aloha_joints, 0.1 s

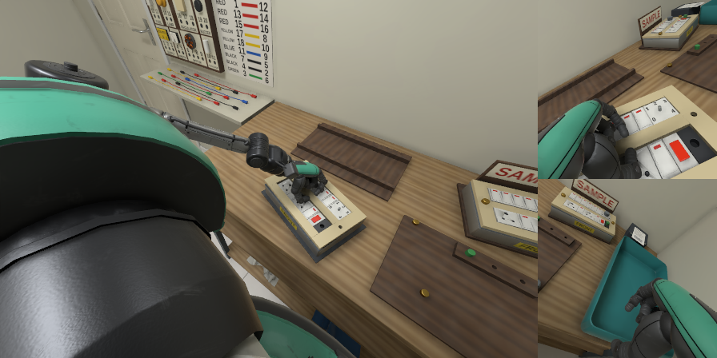R joints 16 138 -49 127 -42 8 161, 352 -456 190, -1 0 -100, 100 1 -1, 28, tips 15 17 124, 15 77 125, 6 44 75, -10 40 66, -21 39 60. L joints 26 88 -57 123 59 -20 42, 399 241 54, -3 -36 -93, -98 20 -5, 9, tips 18 -29 108, 18 -61 109, 7 -45 62, -10 -43 56, -22 -42 51. Torso joints 334. Base. Head 47 47. Camera 90 59 539, 42 50 -76, 73 -68 -4
[0.458, 1.531, -0.992, 2.154, 1.034, -0.343, 0.734, 0.09, 0.018, -0.029, 0.108, 0.018, -0.061, 0.109, 0.007, -0.045, 0.062, -0.010, -0.043, 0.056, -0.022, -0.042, 0.051, 0.281, 2.412, -0.857, 2.225, -0.735, 0.143, 2.809, 0.30, 0.015, 0.017, 0.124, 0.015, 0.077, 0.125, 0.006, 0.044, 0.075, -0.010, 0.040, 0.066, -0.021, 0.039, 0.060, 0.334, 0.000, 0.000, 0.000, 0.822, 0.820]

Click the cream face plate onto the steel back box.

[0.458, 1.528, -0.992, 2.151, 1.031, -0.343, 0.735, 0.12, 0.018, -0.027, 0.107, 0.018, -0.064, 0.109, 0.007, -0.045, 0.062, -0.011, -0.043, 0.056, -0.022, -0.042, 0.051, 0.280, 2.412, -0.857, 2.225, -0.734, 0.143, 2.809, 0.29, 0.015, 0.017, 0.124, 0.015, 0.076, 0.125, 0.006, 0.044, 0.075, -0.010, 0.041, 0.066, -0.021, 0.039, 0.060, 0.334, 0.000, 0.000, 0.000, 0.820, 0.821]
